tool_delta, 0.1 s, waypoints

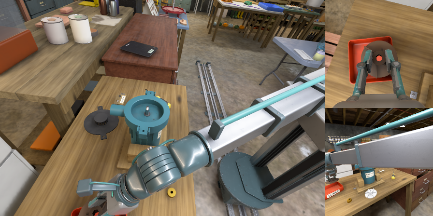R -116 478 106, -62 77 -16, -26 0 97, 28. Base. Camera 607, 8 69 72, 99 -11 0

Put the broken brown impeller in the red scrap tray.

R491493516502500498472 B500500500
